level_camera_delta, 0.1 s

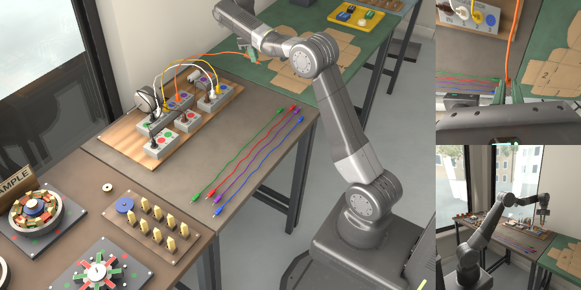R 107 832 1274, 25 97 1, 32 -9 94, 11. Base. Camera 1839, -2 71 71, 100 3 0

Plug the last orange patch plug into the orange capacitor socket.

R476491512507504518489 B500500500
